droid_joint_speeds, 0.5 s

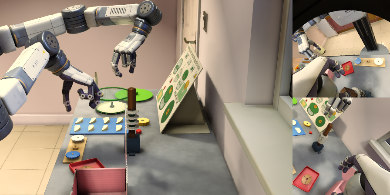R joints 89 53 -70 132 73 -83 53, 449 -127 266, 0 0 -100, 90 43 0, 58, tips 15 10 124, 24 83 126, 7 83 125, -10 40 66, -21 39 59. L joints 104 21 -95 53 137 -107 -101, 577 126 299, 1 1 -100, 77 64 1, 42, tips 16 -18 124, 23 -76 125, 6 -75 125, -10 -41 64, -22 -40 56. Torso joints 693. Base. Camera 622 -1368 736, 2 94 -34, 100 -2 0

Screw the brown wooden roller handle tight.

[-0.01, 0.01, 0.00, 0.00, 0.00, 0.01, -0.01, 0.40, 0.000, 0.000, 0.000, 0.000, 0.000, 0.000, 0.000, 0.000, 0.000, 0.000, 0.000, 0.000, 0.000, 0.000, 0.000, 0.05, 0.38, 0.05, 0.47, 0.02, 0.19, 0.36, 0.57, 0.000, 0.000, 0.000, 0.000, 0.000, 0.000, 0.000, 0.000, 0.000, 0.000, 0.000, 0.005, 0.001, 0.000, 0.005, 0.000, 0.000, 0.000, 0.000]
